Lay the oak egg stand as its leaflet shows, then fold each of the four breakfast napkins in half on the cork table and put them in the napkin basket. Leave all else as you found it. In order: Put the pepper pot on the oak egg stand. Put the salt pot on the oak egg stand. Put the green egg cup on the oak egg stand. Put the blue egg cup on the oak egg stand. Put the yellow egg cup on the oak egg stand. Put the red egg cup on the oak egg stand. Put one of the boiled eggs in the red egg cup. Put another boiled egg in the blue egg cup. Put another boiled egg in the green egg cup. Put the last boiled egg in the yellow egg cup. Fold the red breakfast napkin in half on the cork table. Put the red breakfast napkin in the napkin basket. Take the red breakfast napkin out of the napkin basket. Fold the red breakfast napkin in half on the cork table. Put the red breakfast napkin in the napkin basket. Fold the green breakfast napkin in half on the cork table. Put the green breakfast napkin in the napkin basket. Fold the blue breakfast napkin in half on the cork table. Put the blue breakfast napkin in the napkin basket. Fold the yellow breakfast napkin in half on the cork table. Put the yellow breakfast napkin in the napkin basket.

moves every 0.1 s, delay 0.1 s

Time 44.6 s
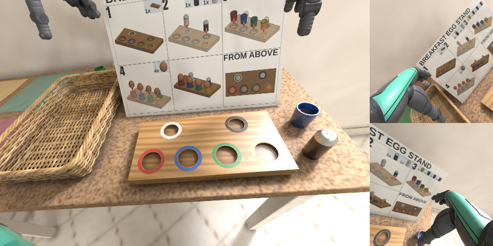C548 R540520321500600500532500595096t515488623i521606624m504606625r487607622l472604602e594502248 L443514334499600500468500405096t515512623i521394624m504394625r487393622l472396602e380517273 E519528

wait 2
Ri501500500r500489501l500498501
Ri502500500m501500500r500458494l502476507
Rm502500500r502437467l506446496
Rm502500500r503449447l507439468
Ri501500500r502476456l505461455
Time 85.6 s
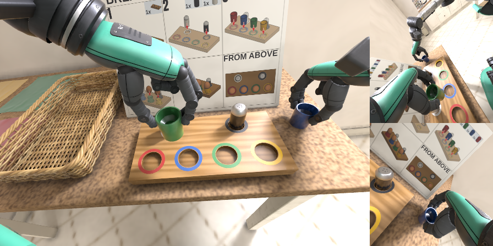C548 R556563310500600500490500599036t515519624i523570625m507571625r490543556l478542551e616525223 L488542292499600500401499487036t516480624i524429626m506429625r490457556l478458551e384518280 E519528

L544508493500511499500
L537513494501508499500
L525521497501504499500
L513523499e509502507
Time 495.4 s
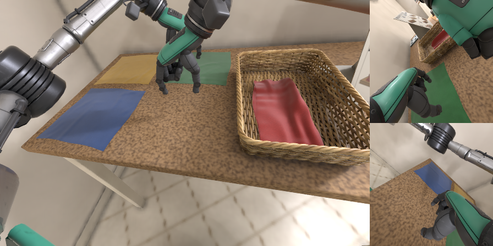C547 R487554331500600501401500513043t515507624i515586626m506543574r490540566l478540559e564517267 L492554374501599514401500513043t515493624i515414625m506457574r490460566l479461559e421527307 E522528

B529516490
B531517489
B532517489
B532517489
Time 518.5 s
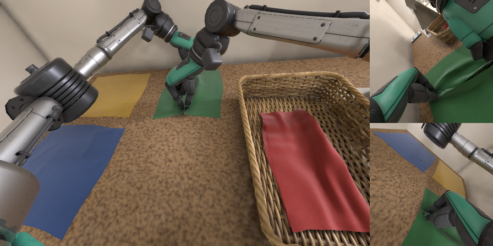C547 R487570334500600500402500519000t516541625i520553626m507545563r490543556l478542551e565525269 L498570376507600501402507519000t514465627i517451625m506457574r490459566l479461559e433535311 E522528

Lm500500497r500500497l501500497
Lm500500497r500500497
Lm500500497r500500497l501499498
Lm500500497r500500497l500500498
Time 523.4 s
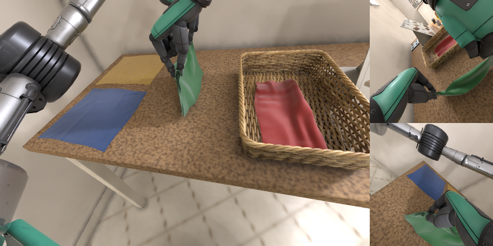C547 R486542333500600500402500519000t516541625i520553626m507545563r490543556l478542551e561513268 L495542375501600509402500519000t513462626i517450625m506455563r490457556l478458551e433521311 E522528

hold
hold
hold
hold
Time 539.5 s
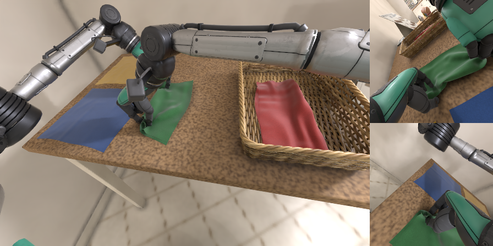C547 R459570321498600500403498523000t514534624i517548624m507544564r490541557l478541552e553523271 L468571363500600500403500522016t515475624i515432625m507457575r490459567l479461560e404537301 E522528

Rm500501499r500501499
Rr500501499
hold
hold
hold
hold
Li499501499
hold
Li499500500
hold
hold
hold
hold
Li500499500
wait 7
Li500499501
hold
hold
hold
hold
Li500498500
Li500501500
Lt500495500i500506500
Lt500490500
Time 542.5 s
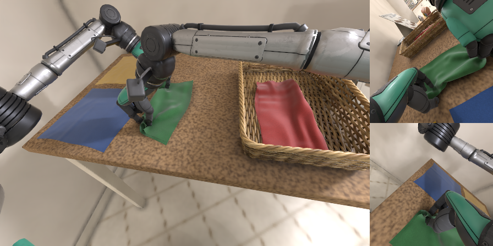C547 R459570321498600500403498523000t514534624i517548624m507545563r490543556l478542551e553523271 L468571363500600500403500522015t515475624i515433626m507457575r490459567l479461560e404537301 E522528

Li501507499
Lt500496500i501506499
Lt500501500i501503499
Lt501491497i502512496m500500498r500500498l500500498
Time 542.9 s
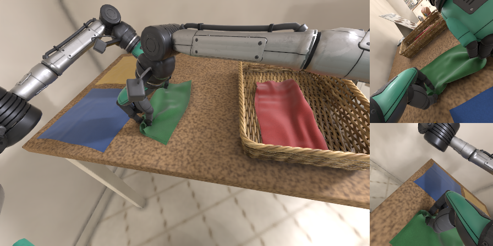C547 R459570321498600500403498523000t514534624i517548624m507545563r490543556l478542551e553523271 L468571363500600500403500522003t515466624i516439625m507457575r490459567l479461560e404537301 E522528

Lt502481493i504521492m500500497r500500497
Lt503477490i504523490m500500497l500500497
Lt502482492m500500497r500500497
Lt501483493i501516493m500500497r500500497l501500498
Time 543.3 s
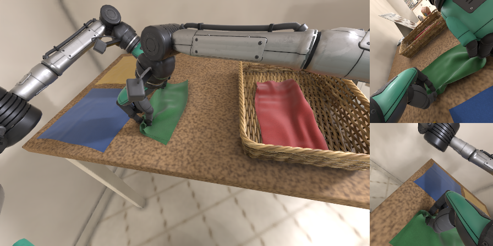C547 R459570321498600500403498523000t514534624i517548624m507545563r490543556l478542551e553523271 L468571363499600500403499522000t516461622i518448623m507457572r490460564l479460557e404537301 E522528

Lt501484494i502514494m500500497r500500497l501499498
Lt500486495i500513495m500500497r500500497l501499498
Lt501492498i497506498m500500497r500500497l500500498
Lt504496499i501504499m500500497l500500498
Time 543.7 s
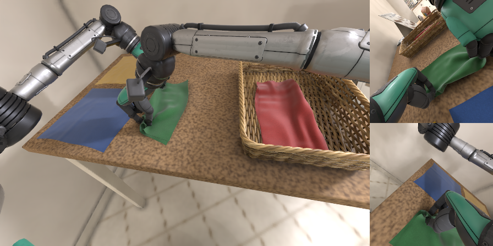C547 R459570321498600500403498523000t514534624i517548624m507545563r490543556l478542551e553523271 L468571363499600500403499522000t512457621i517451622m507457568r490460560l479460555e404537301 E522528

Lt504498500i500502500m500500497r500499497l500500498
Lt504499500i500501500l500499498
Lt503501501i499499501m500499499r499499499l500499499
L500501500t503501501m500499501r499499501l500500501
Lt503501501i500498501m500500503r500500502l500501502
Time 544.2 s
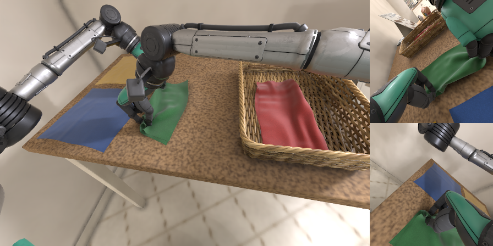C547 R459570321498600500403498523000t514534624i517548624m507545563r490543556l478542551e553523271 L468571363499600500403499522000t512460623i517449624m507456565r490459557l479459552e404537301 E522528

Lm500500504r500500503l500501503
Lm500501504r500501503l501501503
Lm500500503r500500503
Lt502501501i499498501m500500503r500500503l501500502
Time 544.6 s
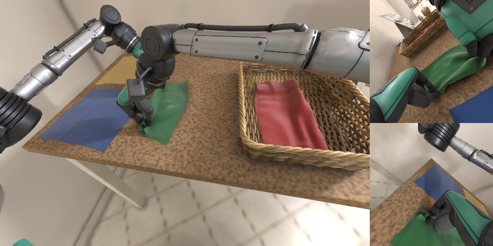C547 R459570321498600500403498523000t514534624i517548624m507545563r490543556l478542551e553523271 L468571363499600500403499522000t513461624i517449624m507456568r490459560l478460554e404537301 E522528

Lt502497499i500501499r500500502
Lt503492498i501506498m500500499r500500499l500500499
L500501501t503490497i502508497m500500497r500500497l500500498
hold
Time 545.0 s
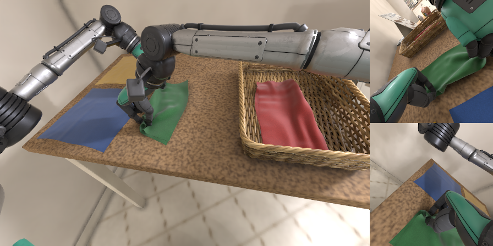C547 R459570321498600500403498523000t514534624i517548624m507545563r490543556l478542551e553523271 L468571363499600500403499522000t514459623i517450624m507456570r490459562l479460556e404537301 E522528

Lm500500497r500500497l500499498
Li500508497m500500497l500499498
Lm500500497r500499497l500499498
Lm500500497l500499498
Lt502491497r500499498l500499498
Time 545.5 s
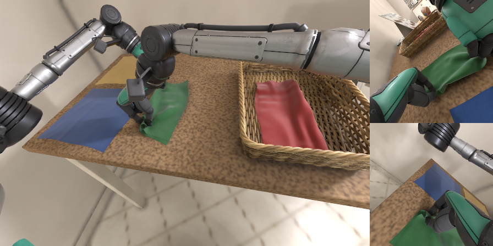C547 R459570321498600500403498523000t514534624i517548624m507545563r490543556l478542551e553523271 L468571363499600500403499522000t514459623i517450624m507456566r490459558l478459553e404537301 E522528

Lm500499498
Lr499499499
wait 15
L499498500
L499496500
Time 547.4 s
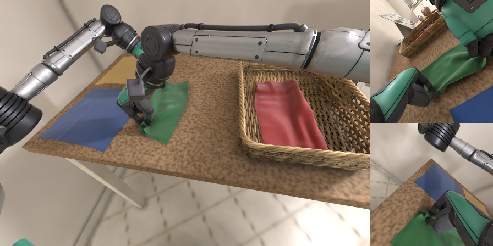C547 R459570321498600500403498523000t514534624i517548624m507545563r490543556l478542551e553523271 L468571363499600500403499522000t514459623i517450624m507455563r489457556l478458551e404537301 E522528

L500493500500500499500
L500492500
hold
L500498500
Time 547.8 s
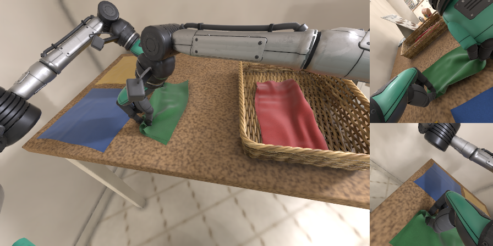C547 R459570321498600500403498523000t514534624i517548624m507545563r490543556l478542551e553523271 L468568363500600500403500522000t513459623i517449624m507455563r489457556l478458551e404536301 E522528

hold
hold
L499495499500500499500
L499491497500500498500t502498499i500501499m500500502r500500502l501501501
L498490495500500497500t502510501i499489501m500503504r501503504l501503503
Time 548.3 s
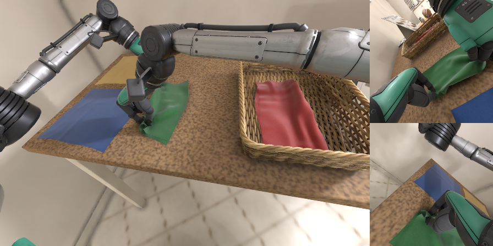C547 R459570321498600500403498523000t514534624i517548624m507545563r490543556l478542551e553523271 L468567362501600500403501522000t513459623i517449624m507455563r489457556l478458551e404536301 E522528

L498491492499500497500t501518501i498480501m499501509r501502506l501502507
L498494492499500497500t501517501i498481501r500501504
L498496493499500498500m500499505r500500503l500500504
L499497494499500498500m500500502r500500502l500500502
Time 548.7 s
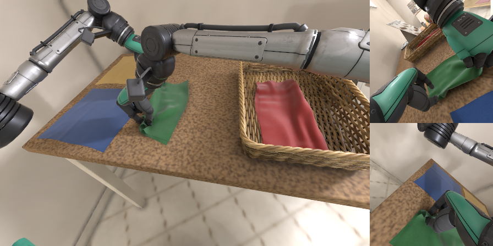C547 R459570321498600500403498523000t514534624i517548624m507545563r490543556l478542551e553523271 L467563360504600499403504522009t515471624i516436625m506457570r490460561l479461556e401536299 E522528

L499497496m500500502r500500502
Lr500500502
Lr500500502
L500500500
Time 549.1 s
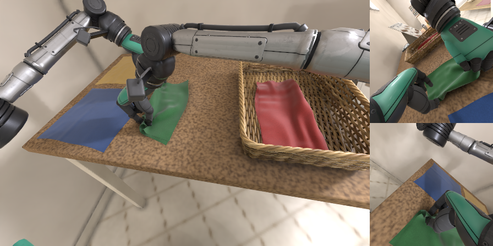C547 R459570321498600500403498523000t514534624i517548624m507545563r490543556l478542551e553523271 L467562358507600499403507522020t515478624i515428625m506457574r490460564l479461559e399536298 E522528

hold
hold
L499502500e498497499
L498504499
L497506498
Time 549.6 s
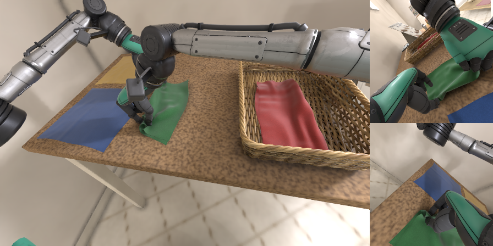C547 R459570321498600500403498523000t514534624i517548624m507545563r490543556l478542551e553523271 L467563357506600499403507522021t515478624i515428625m506456574r490460566l479461559e399535298 E522528

L497508498
L498510498
L498511498
L499510499
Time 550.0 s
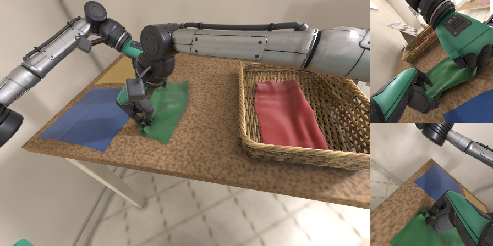C547 R459570321498600500403498523000t514534624i517548624m507545563r490543556l478542551e553523271 L466566356507600499403507522021t515478624i515428625m506456574r490460566l479461559e397536297 E522528

L499509500
L500507500
L500505500
hold
